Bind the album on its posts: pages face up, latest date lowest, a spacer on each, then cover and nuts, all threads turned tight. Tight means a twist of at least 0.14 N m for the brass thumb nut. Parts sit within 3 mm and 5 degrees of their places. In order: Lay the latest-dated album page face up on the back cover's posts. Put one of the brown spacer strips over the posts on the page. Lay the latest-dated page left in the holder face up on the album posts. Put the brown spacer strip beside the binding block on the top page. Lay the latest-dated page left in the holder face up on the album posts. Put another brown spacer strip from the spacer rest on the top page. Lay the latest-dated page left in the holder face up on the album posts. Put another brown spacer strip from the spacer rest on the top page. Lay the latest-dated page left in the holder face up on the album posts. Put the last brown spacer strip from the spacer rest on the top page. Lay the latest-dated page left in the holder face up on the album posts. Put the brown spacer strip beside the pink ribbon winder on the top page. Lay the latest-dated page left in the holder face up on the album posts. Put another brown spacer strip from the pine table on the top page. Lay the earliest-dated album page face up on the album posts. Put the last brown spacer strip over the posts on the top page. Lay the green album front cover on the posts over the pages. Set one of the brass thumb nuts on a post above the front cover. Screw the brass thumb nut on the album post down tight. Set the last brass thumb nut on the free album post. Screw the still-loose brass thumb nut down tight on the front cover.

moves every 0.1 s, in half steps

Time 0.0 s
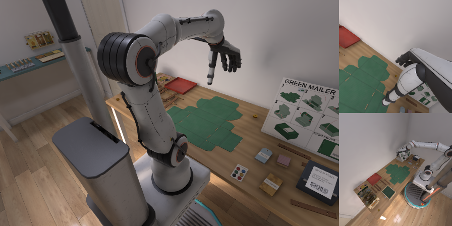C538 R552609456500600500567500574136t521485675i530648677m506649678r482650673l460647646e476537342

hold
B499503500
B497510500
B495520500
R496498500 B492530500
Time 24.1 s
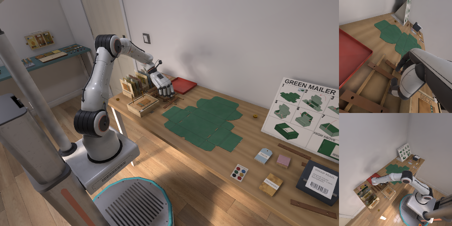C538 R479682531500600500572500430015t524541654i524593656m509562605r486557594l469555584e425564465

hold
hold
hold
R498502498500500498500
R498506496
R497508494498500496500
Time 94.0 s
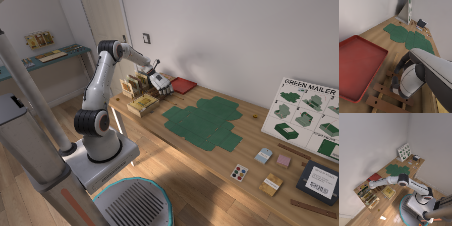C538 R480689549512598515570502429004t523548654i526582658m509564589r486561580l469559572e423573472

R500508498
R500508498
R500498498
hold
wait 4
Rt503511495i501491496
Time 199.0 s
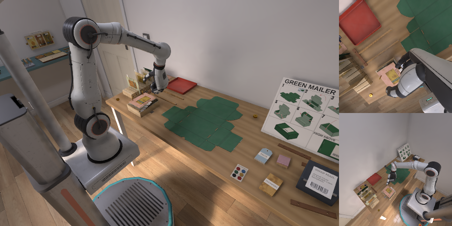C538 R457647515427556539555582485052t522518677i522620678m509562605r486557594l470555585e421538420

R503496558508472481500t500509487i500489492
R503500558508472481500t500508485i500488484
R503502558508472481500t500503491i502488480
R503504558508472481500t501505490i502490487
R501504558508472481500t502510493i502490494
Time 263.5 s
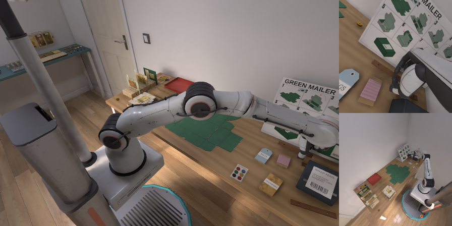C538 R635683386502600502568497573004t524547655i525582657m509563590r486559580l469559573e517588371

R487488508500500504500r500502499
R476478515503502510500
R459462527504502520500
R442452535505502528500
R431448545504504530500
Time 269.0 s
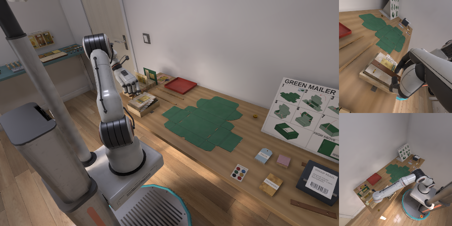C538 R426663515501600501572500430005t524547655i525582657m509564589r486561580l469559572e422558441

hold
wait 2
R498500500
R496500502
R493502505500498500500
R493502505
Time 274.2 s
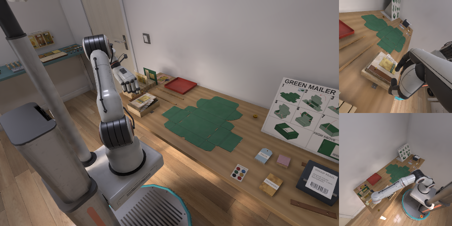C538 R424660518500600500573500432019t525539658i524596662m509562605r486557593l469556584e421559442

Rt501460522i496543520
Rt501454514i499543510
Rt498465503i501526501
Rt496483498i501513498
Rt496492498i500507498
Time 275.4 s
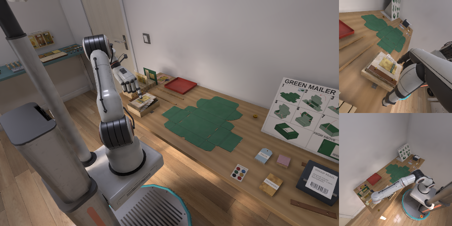C538 R424660517500600500573499432099t521485675i521649676m509562605r486557593l469556584e421559442

R499486506500488500500t500515502i500491502
R498478514500480500500t500516501i500490501
R498474520502472500500t500513500i500488500
R497472527502468500500t500511500i500488500
R496474531500466500500t500513500i500487500
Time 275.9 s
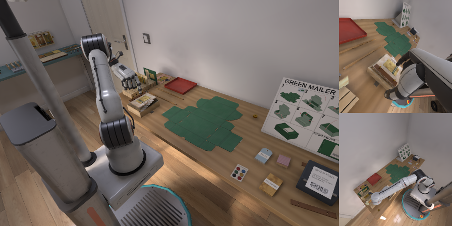C538 R423655522500600500586500449070t521506677i521632678m509562605r486557593l469556584e420557440

R494478537500464500500t500514500i500487500
R494480537502464500500t500511500i500487500
R494482537502464500500t500509500i500487500
R495484539502464500500t500509500i500488500
R495486539502466500500t500509500i500488500
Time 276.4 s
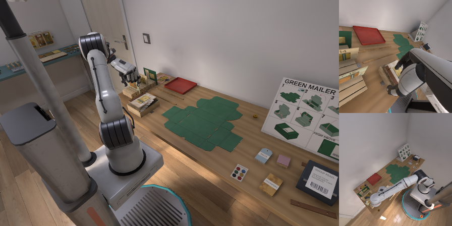C538 R422650533500600499598500481042t521523677i521611678m509562605r486557593l469556584e419557439

R495488539502466500500t500509500i500488500
R495490541502464500500t500509500i500488500
R495490541502464500500t500510500i500488500
R495490539502466502500t500511500i500488500m499500501
R495492541502466502500t501511500i501488500
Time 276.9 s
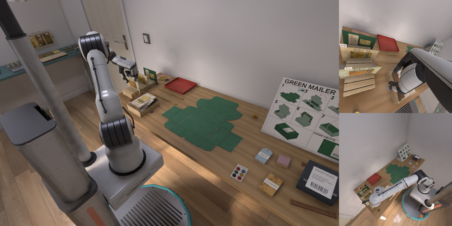C538 R420648545500600499599500514018t521538677i522592678m509562605r486557593l469556584e419557439

R497494541502464500500t500511500i501489500
R497494541502464500500t500510500i500495500
R495494539502466502500t500501499i500497499
R495494541502464502500t501507498i502491498m500500497r500500498l501500499
R495496541504464502500t500501500i500499500m501500500r500500501l501499501
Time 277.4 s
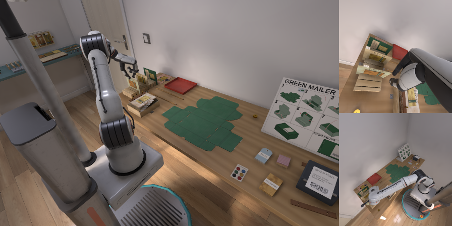C538 R418647556501600498589500546000t522549676i523580677m508562605r486557593l470556584e420557440

R495496539504466502500t501508498i501495498m500500498r500500499l501500499
R495496539502468502500t501513496i501490496m500500496r500500496l500500496
R496498537502470502500t500499500i500502500m500500501r499500500l500500501
R497498527502476502500t500501500i500499500m501500500r499500500l501500500
R498496514502484502500t499497501i499503501m500500496r500501496l500501497
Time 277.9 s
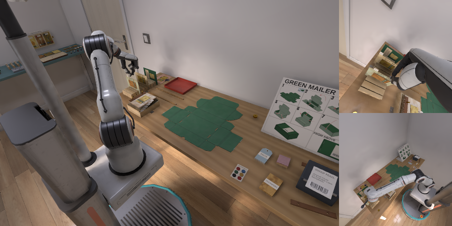C538 R417647567501600499572500570000t522555675i524577676m509562604r486557592l470556583e422558442

Rt500504499i500496499m500500495r500500496l501500496
R502498500t501509497i502491497m500500495r500500496l501501496
Rt501509497m500500496r500501496l501501497
Rt499495502i499507502m500500503r500500503l500499502
Rm499502505r500500504l500499503
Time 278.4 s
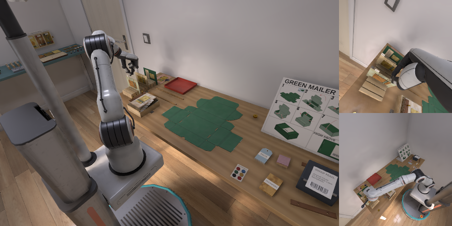C538 R417646568500600500570500572000t522556675i524575676m509562597r486558587l470557578e422558442

R500506498i498507502
R498518498502498500500m500500503r500500503l500500503
R496532498m500499502r500500503
R496536498500498500500m500499502r500500503l500500503
R498536498m500499502
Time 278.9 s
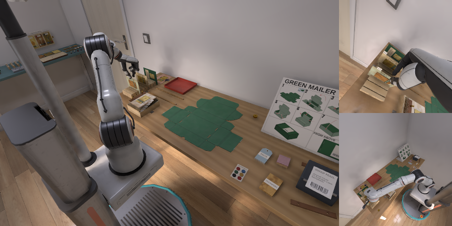C538 R416653568500600500569500573000t521552677i523581678m509563604r486557593l469556584e422559443

R500530498
R502522498
R502514498
R502506498
R500500498
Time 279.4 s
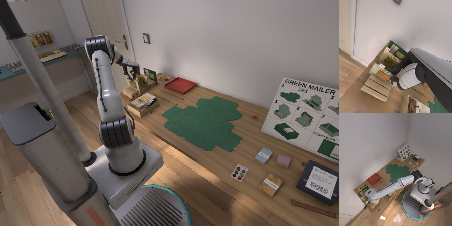C538 R416659568500600500569500573000t521552677i523581678m509562605r486557594l469556585e422561444

hold
Rt500505500i500496500
hold
Rt500505500i500496500
Rt500505500i500501500
R500494496t501506498i501493498m500500499r500500499l501500499
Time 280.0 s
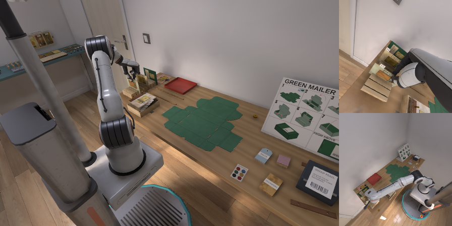C538 R416659568500600500569500573000t521557677i523579678m509562605r486557594l469556585e421561444

R500486496t502517493i503482493m500500496r500500496l501500497
R502466498t503526488i505470487m500499495l501501496
R502436498t503528487i506470486m500500495r500500496l501501496
R500422496i505470486m500500495r500500496l501501496
R500428496m500500496r500500496
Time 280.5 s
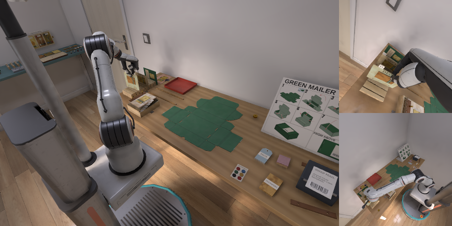C538 R416647568500600500569500573000t521560675i523576678m509562599r486557588l470557579e422558441

R500452498m500500496r500501496l500501497
R502476498m500500496r500501496l500501497
hold
Rm500500496r499501496l500501497
R500500498
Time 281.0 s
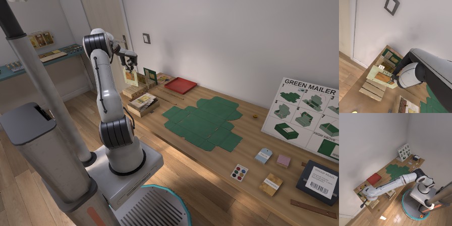C538 R416641568500600500569500573000t521560675i523576678m509562593r486558583l470558575e422557441

R502494496500502502500m500501496r499501497l500501497
R505486489501506506500
R512474480499512512500m500502498r500502499
R519464472500518518500
R522456463499522522500
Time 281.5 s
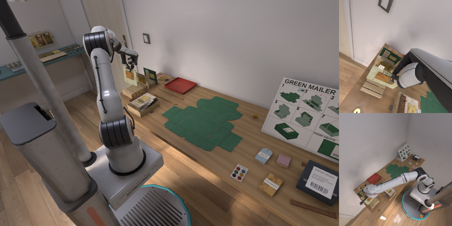C538 R418637565492600500574506567000t521560675i523576678m509564589r486560580l469559572e425554438

R527456454499524524500
R530462450497526525500
R532466446497528525500
R533474444497526527500
R533480440497526527500
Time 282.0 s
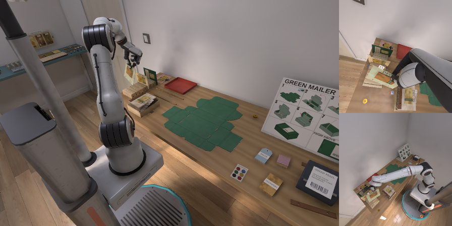C538 R425627552469595505585525547000t521560675i523576678m509564589r486560580l469559572e431546426

R535484437497526525500
R533488438497526525500
R535496437497526525500
R534500435497526525500
R534504435497526525500
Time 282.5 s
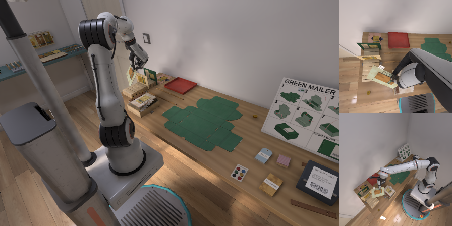C538 R433625536449585514585547525000t521560675i523576678m509564589r486560580l469559572e437539411

R534508435497526525500
R535512437497526525500
R532516436497526527500
R531520438497524527500
R531524440497524525500
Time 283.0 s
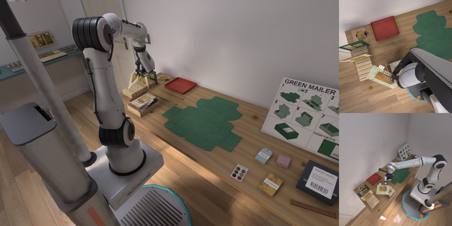C538 R441628521435571528574567504000t521560675i523576678m509564589r486560580l469559572e439536397

R531528440497526525500
R529532442497526525500
R525536445497526525500
R524542447497526525500
R522546449497526525500
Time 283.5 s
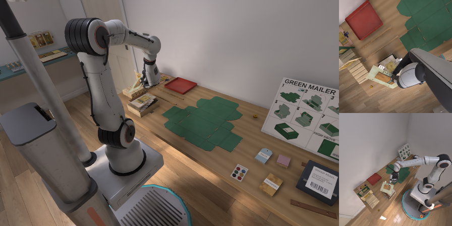C538 R448636507429555544555583486000t521560675i523576678m509564589r486560580l469559572e438535388

R520550453497524525500
R519552457497524525500
R515556462497526525500t505527489r499501499
R514558466499526522500
R511556471499524522500
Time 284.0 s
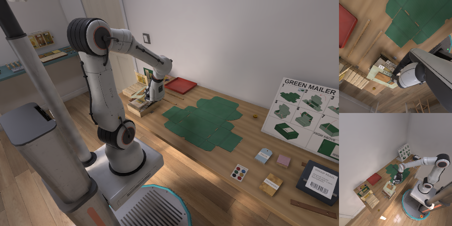C538 R453650497430538561529592474000t521560675i523576678m509564589r485561579l469559572e440535389

R507548477498520518500
R506534485497514512500
R503518490499508506500
R501506494498504502500
hold
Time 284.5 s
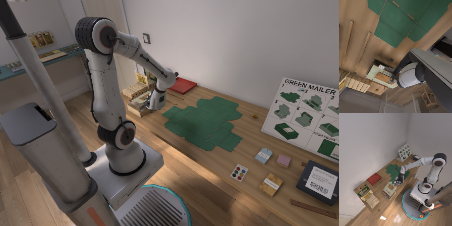C538 R454658494434531568515594471000t521560675i523576678m509564589r485561579l469559572e444536393

hold
hold
hold
R500500500
hold
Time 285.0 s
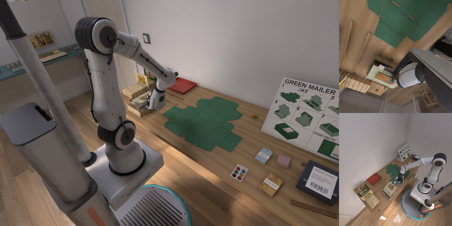C538 R454658494434532568515594470000t521560675i523576678m509564589r485561579l469559572e444536393

hold
hold
R495494507502498500500
R488490518
R479490525
R471492528502500502500
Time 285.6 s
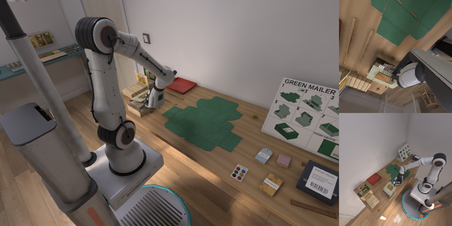C538 R452657497434532568516594471000t521560675i523576678m509564589r485561579l469559572e443536394

R473496523
R478502519
R487506512
R493508505
R496508502
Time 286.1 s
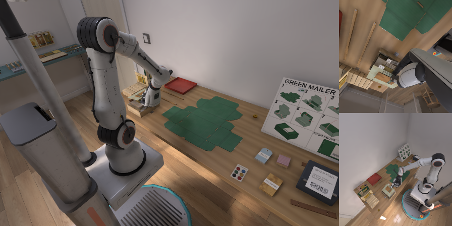C538 R446658502433531568515595472000t521560675i523576678m509564589r485561579l469559572e444536397

R496510502
R496510502
R496510502
R498508500
R502506498
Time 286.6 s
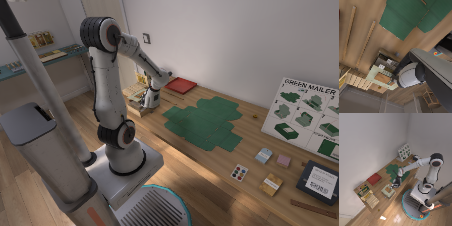C538 R445661503433530568515595472000t521560675i523576678m509564589r485561579l469559572e445537399

R502504496
hold
hold
hold
R505490495493500493500
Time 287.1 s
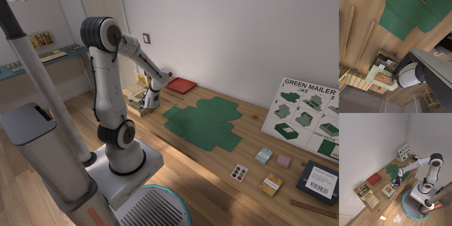C538 R446662503434531568515595471000t521560675i523576678m509564589r485561579l469559572e445537399

R511484493489498489500
R509488495491498493500
R505498495
R503502496500500498500
R503502496
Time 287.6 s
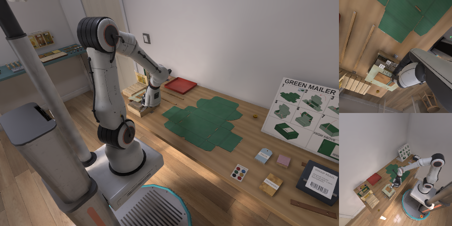C538 R447661502435538566520592467000t521560675i523576678m509564589r485561579l469559572e444536397

hold
R506500497
R506502499
R504502500
R502502498
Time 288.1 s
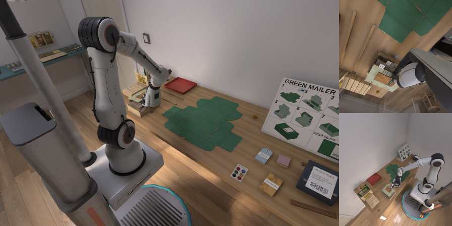C538 R447661502435538566520592467000t521560675i523576678m509564589r485561579l469559572e444536398

hold
R502502496
hold
hold
hold
R502496496499500494500
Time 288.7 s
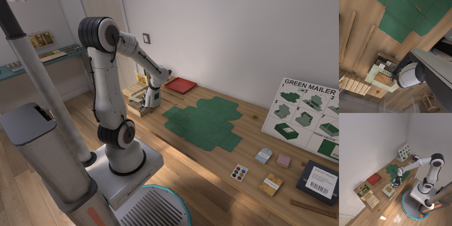C538 R447662502435538566520592467000t521560675i523577678m509564589r485561579l469559572e444536398

R502494496499500490500
R502494496499500492500
R502498496
R503500494
R505500493t505526489i506469485
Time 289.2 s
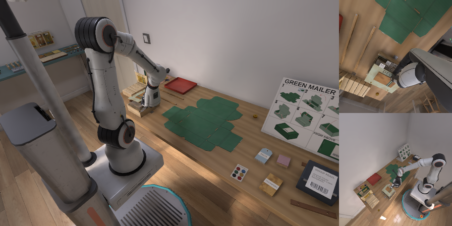C538 R447661502437541566524591466000t521560675i523577678m509564589r485561579l469559572e442536396

R507500493
hold
R507500495
R508500497
R506500499
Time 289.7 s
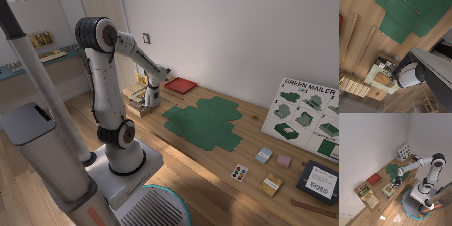C538 R448661502437541566524591466000t522560675i523577678m509564589r485561579l469559572e443536396

R504500500
hold
R502500498
hold
R502500498
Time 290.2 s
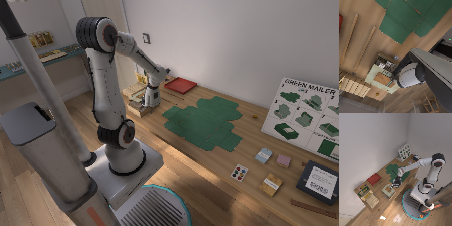C538 R447662502437541566524591466000t522560675i523577678m509564589r485561579l469559572e443536397

R503500496
hold
R505498493
hold
hold
hold
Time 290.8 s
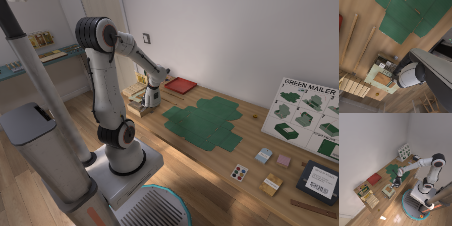C538 R447662502437541566524591466000t522560675i523577678m509564589r485561579l469559572e443536396

R502494498499500492500
R500490498496500486500
hold
R502496496500500496500
R503498494
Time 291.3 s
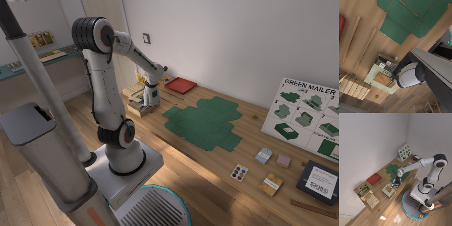C538 R447661502439546565530589465000t522560675i523577678m509564589r485561579l469559572e441536394

hold
R505500493
R507502493
hold
R507500495
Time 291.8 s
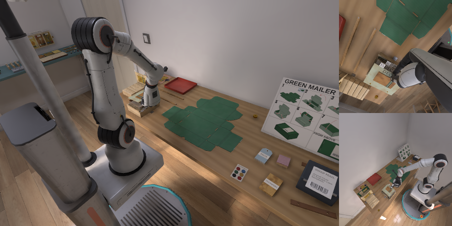C538 R447661502439546565530589465000t522560675i523577678m509564589r485561579l469559572e441536394

R510500497
hold
R506500499
hold
R504500500
